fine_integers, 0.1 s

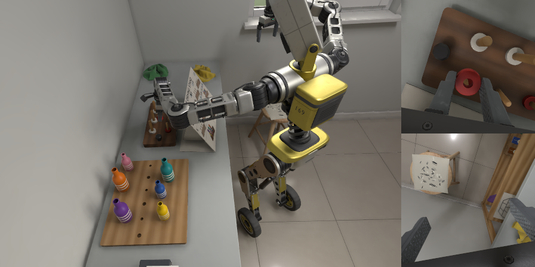R 498 -239 362, 0 0 -100, 0 100 0, 110. L 451 498 148, 7 19 -98, 93 -37 0, 33. Base. Camera -495 751 1003, 61 -32 -73, -51 -86 -5
49849,-23898,36222,-1,31414,-11,11000,45143,49795,14844,-24959,-16944,-2505,3323,0,0,0

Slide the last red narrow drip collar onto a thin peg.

49841,-23897,36238,-3,31413,1,11000,48810,46051,16125,-25627,-15980,-2641,2344,0,-4,0
